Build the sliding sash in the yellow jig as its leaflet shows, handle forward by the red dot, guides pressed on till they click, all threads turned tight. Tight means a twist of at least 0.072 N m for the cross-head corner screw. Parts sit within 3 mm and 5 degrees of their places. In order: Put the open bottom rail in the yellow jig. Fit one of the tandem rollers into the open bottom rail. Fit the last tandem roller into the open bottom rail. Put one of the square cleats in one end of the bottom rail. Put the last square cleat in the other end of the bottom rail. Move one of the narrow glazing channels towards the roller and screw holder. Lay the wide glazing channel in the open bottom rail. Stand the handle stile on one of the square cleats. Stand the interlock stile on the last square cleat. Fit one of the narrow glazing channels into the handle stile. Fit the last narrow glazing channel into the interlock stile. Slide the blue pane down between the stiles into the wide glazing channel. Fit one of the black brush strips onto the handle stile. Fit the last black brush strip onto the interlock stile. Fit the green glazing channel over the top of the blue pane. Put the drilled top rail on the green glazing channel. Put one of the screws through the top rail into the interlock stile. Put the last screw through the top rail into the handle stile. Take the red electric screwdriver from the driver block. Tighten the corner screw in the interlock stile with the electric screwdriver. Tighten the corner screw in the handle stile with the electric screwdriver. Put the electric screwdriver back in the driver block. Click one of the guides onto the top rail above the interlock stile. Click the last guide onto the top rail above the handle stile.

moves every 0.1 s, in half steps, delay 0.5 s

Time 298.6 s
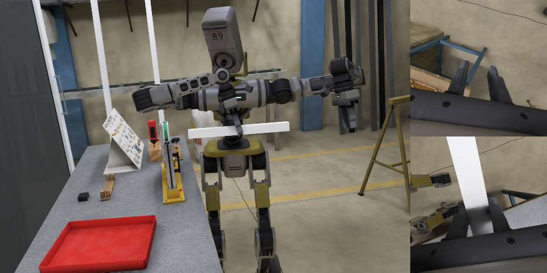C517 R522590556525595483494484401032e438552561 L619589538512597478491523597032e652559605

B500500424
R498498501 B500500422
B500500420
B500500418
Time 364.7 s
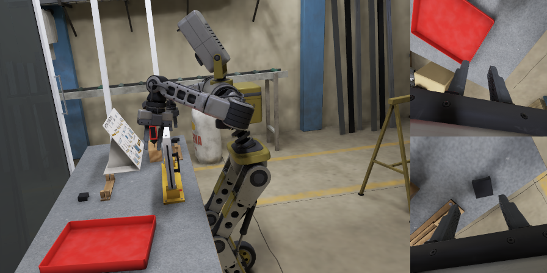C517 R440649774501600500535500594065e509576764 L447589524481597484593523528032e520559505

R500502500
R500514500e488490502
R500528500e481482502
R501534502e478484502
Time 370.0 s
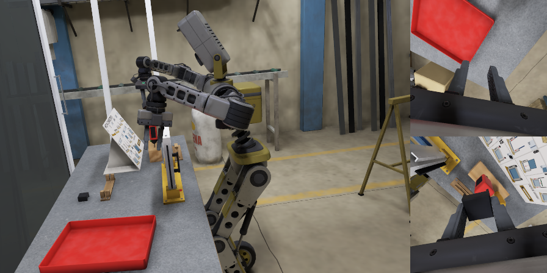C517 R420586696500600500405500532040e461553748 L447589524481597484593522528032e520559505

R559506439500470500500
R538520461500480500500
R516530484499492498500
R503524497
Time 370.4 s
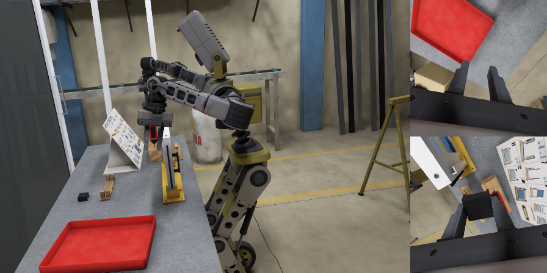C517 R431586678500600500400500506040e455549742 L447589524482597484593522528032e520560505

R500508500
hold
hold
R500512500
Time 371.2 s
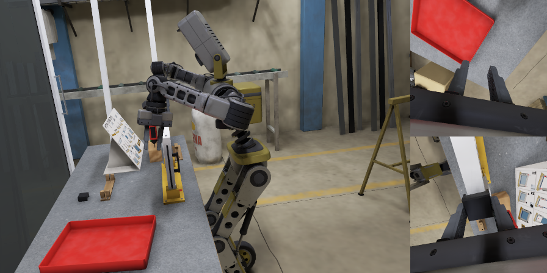C517 R441591667500600500401500487040e450549737 L447589524481597484593523528032e520560505

hold
hold
R500506500
R500512500e501498502
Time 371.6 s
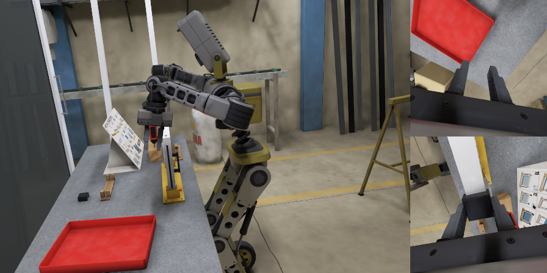C517 R442596667500600500401500488040e450552737 L447589524481597484593523528032e520560505

R500518500
R500522500
hold
hold
hold
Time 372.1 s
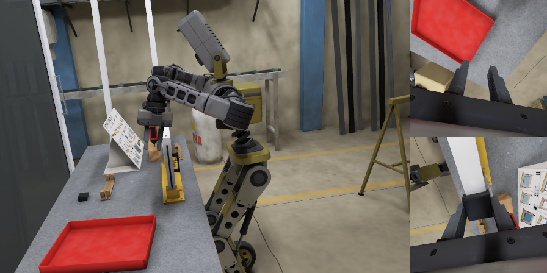C517 R442596667500600500401500488040e450551738 L447589524481597484593523528032e520559505

R500512500
R500502500
R500498500
R500496500
R500494500
hold
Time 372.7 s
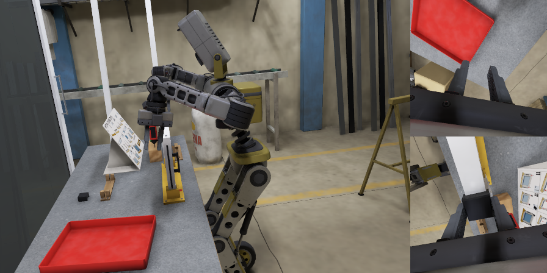C517 R442597667500600500401500488040e450551738 L447589524481597484593523528032e520559505

hold
hold
R500500500
R500502500500500500519
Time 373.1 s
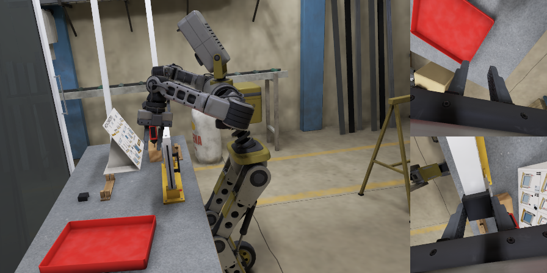C517 R442596667500600500401500488040e450551738 L447589524481597484593522528032e520559505

R500502500
hold
hold
hold
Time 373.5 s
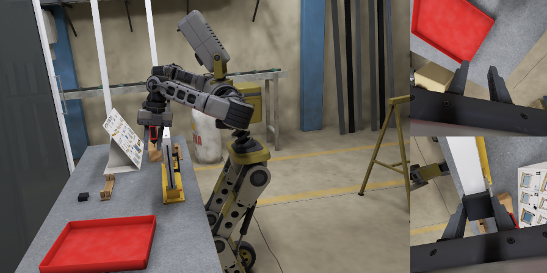C517 R442596667500600500401500488040e450551738 L447589524481597484593523528032e520559505

hold
hold
R500476500
R498452507
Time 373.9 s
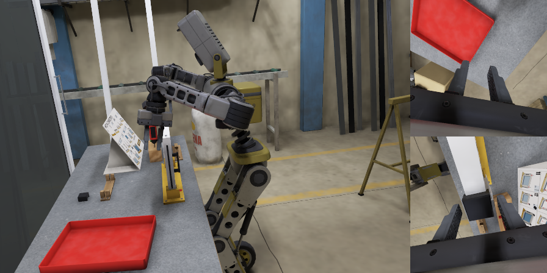C517 R442596667500600500401500488059e450551738 L447589524481597484593523528032e520559505

R487452534501502504500
R475468564504506507500
R466486588503508510500
R462498599505508512500
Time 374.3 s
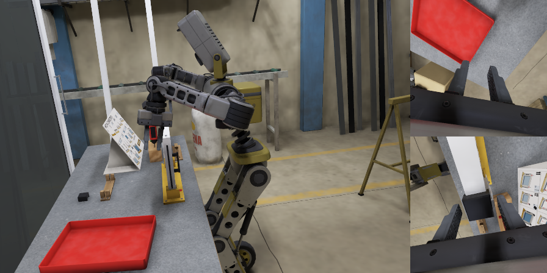C517 R442595667500600500401500488059e450550737 L447589524481597484593522528032e520559505

R463504603506508513500
R463506603506508513500
R463506603507508512500
R462504601507508512500
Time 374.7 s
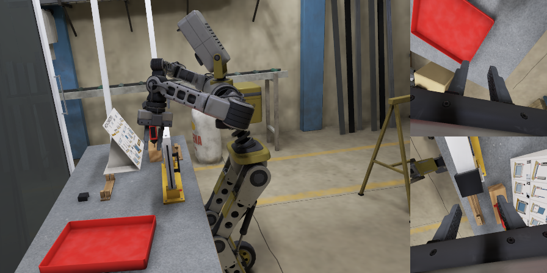C517 R437587679495600502400496492059e458551745 L447589524481597484593522528032e520559505

R462504599505508512500
R464504595505508512500
R471504575505506509500
R479502551504504507500
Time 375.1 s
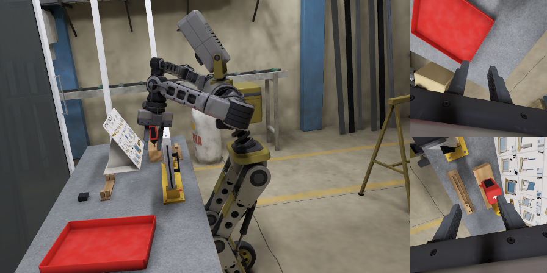C517 R429588701486599506401487498059e472558756 L447589524481597484593523528032e520559505

R489500525
R496500508
hold
hold
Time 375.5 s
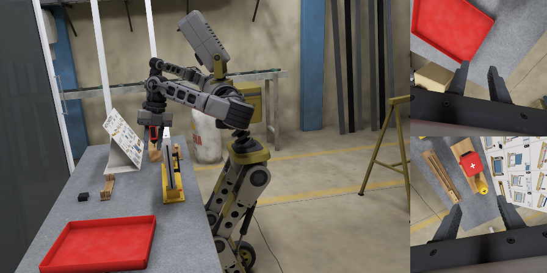C517 R422589721479597510402479502059e482563761 L447589524481597484593523528032e520559505

hold
B501500500
B510500500
B524500500
B537500500
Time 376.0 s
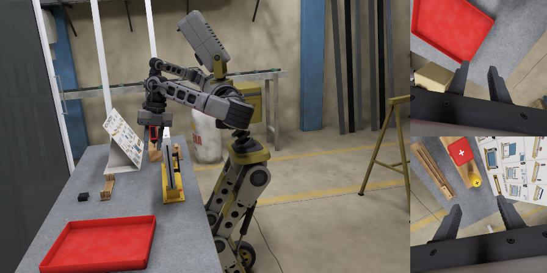C517 R420589724478597511403477503059e484563761 L447589524481597484593523528032e520559505

B540500500
B533500500
B517500500
hold
hold
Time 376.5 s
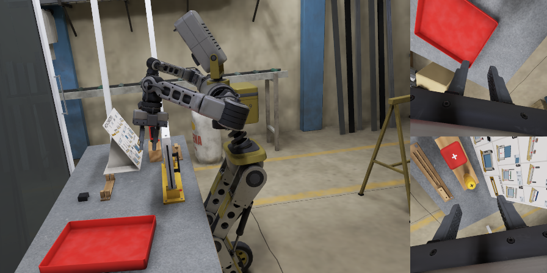C517 R412589723477597511403477503059e475563760 L438589523481597484593523528032e511559504

hold
hold
hold
hold
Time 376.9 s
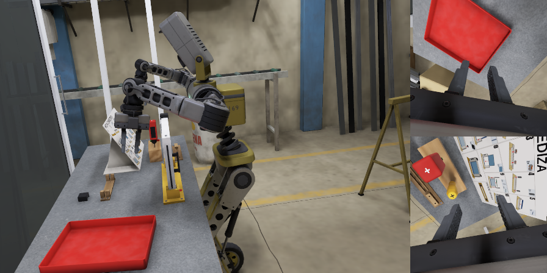C517 R402589722478597511403477503059e466563759 L429589521482597484593522528032e502559503

L495504507502510499533
L489510512502520499500
L484514516504528499500
L481516521504534499500
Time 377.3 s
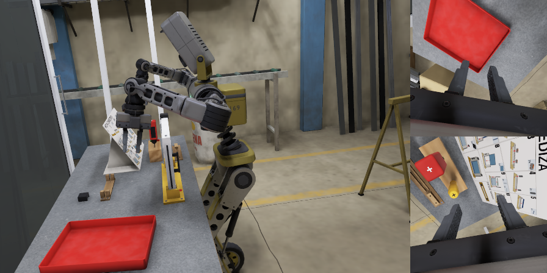C517 R403589722478597511403477503059e466563759 L430589522481597484593522528032e502559503

L479516522504538499500
L481516524506538498500
L479516522506536498500
L479518522503536497500
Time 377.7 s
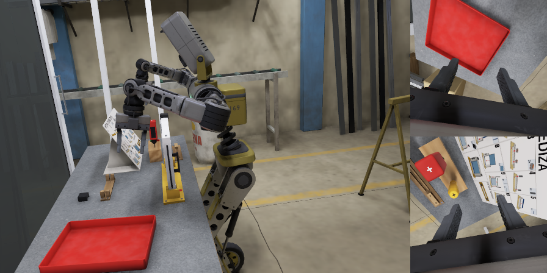C517 R403589722478597511403477503059e466563759 L427591524480597488596521516065e501559503

L482518522503538497500
L482516522506538498500
L482516522504538499500
L482516522503536497500
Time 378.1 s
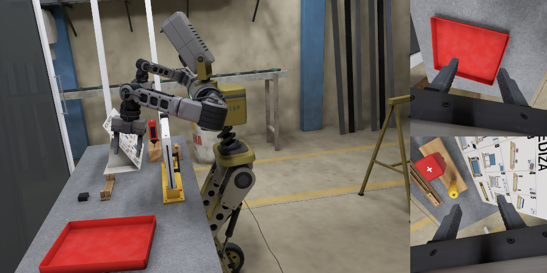C517 R403589722478597511403477503059e466563759 L423595529480598498597520490065e499558503

L481518521505536496500e478482505
L481518521505538496500
L482516522503538497500
L484516521502536496500
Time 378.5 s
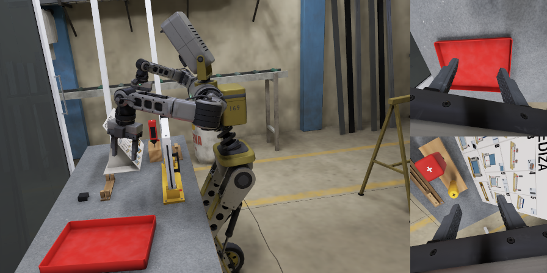C517 R403589722478597511403477503059e466563759 L419598534482598506591519463065e495556504

L482516520502536496500
L484516521502536496500
L484518521502538496500
L482518520502538496500
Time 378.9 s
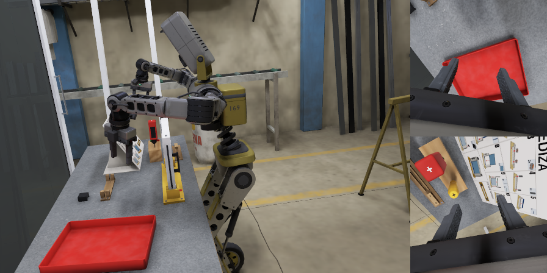C517 R403589722478597511403477503059e466563759 L415602538488598513577518439065e489553505

L482516520502536496500
L482516520501536494500
L484518518501538494500e458492519
L484518518499538496500e461494519
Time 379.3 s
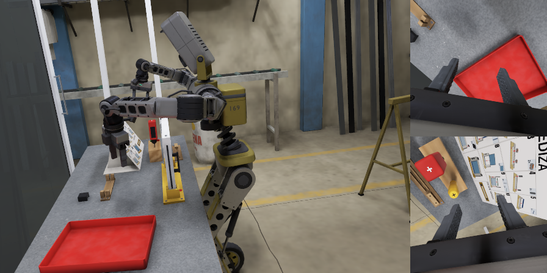C517 R403589722478597511403477503059e466563759 L411606543495598517558516420065e481551507

L484516518499536496500e458496522
L482516520499536496500
L484518518499536496500
L483516517499538496500
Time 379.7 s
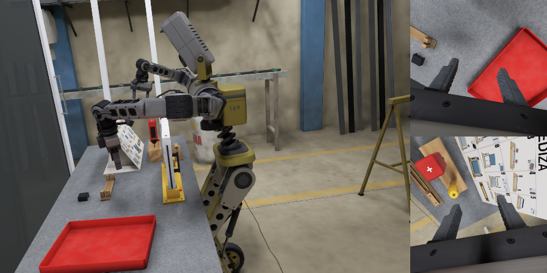C517 R403589722478597511403477503059e466563759 L408609547504598518534515407065e472550511

L483516517499538496500
L481516518497536497500
L483516517497536497500
L483518517496538495500
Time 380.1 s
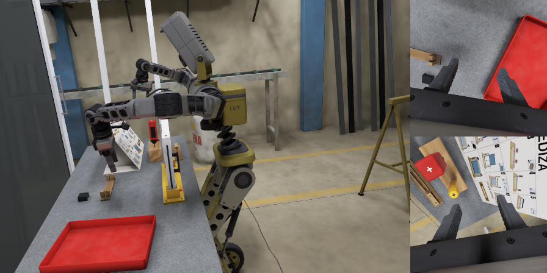C517 R403589722478597511403477503059e466563759 L404613551512598515508514401065e463550516

L483518517496538495500e463502533
L480516517497536497500e467500532
L481516515497536497500e469506531
L481518515496536498500e469510531
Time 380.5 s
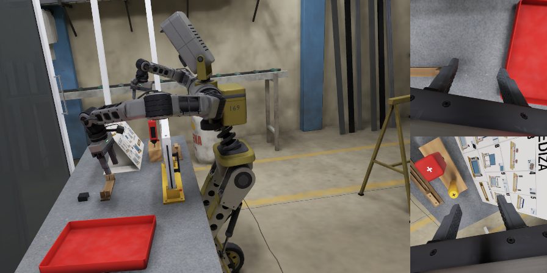C517 R403589722478597511403477503059e466563759 L400617555519598509480513403065e455551521

L480516517496538498500e474504532
L481516518496538498500
L481516515496536498500
L479516515496536498500
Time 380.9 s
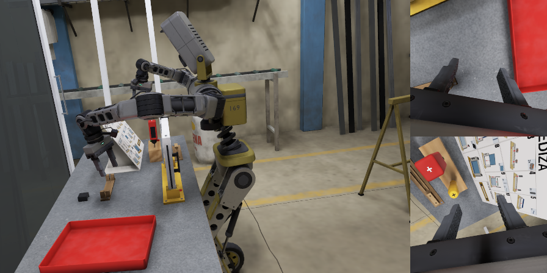C517 R403589722478597511403477503059e466563759 L396620559523597501454512412065e447553528

L479518515494538499500
L480518517494538499500
L480516517494536499500
L478516518494536499500
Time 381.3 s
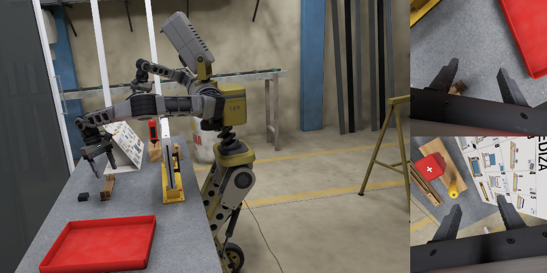C517 R403589722478597511403477503059e466563759 L392624562524597491431510428065e441554535

L477516516494538499500
L477516516496538501500e486500530
L477518516496536501500e487502529
L477516516496536501500
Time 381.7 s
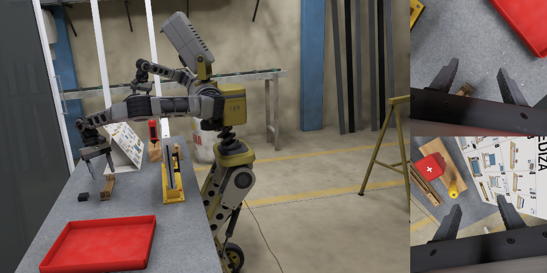C517 R403589722478597511403477503059e466563759 L387628566521596481414509450065e437557542

L478518518496538501500
L477516516494538502500
L476516518494536502500
L476516518497536503500
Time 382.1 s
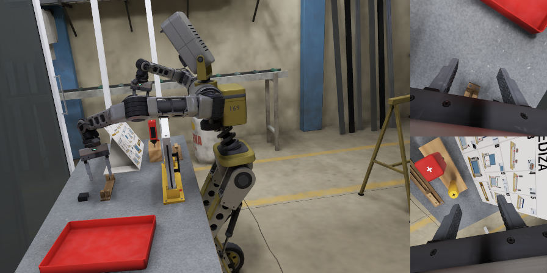C517 R403589722478597511403477503059e466563759 L382631569514595472403508475065e433558549

L477516519497538503500
L477516519495538504500
L477516519495538504500e494500518
L477516519495536504500
